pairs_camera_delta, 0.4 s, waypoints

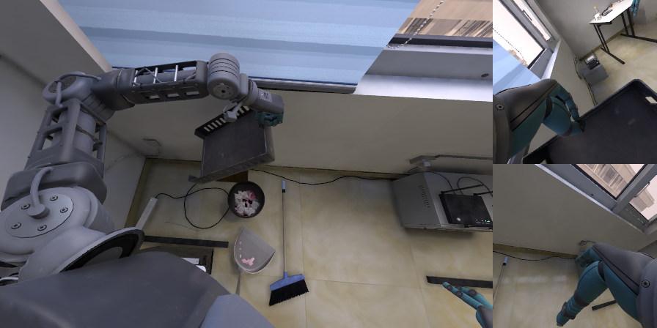R 485 359 406, 0 36 93, 60 -74 29, 96, tips 15 -12 123, 21 106 124, 4 106 125, -13 107 122. L 77 -130 544, 12 32 94, -99 12 8, 0, tips 21 -32 123, 20 -43 109, 5 -36 94, -9 -33 92. Base. Head 37 69. Camera 1383, 0 -36 -93

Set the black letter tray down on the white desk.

R: position x=+0 y=+0 z=+0 | L: position x=-69 y=-47 z=-33 rotation rx=-3.8 ry=-19.0 rz=-0.3 thumb thumb_x=+1 thumb_y=-32 thumb_z=-14 index index_x=-1 index_y=+13 index_z=-9 middle middle_x=+1 middle_y=+4 middle_z=+3 ring ring_x=+0 ring_y=+1 ring_z=+2 | base forward=+0 left=+0 turn_left=+0.0
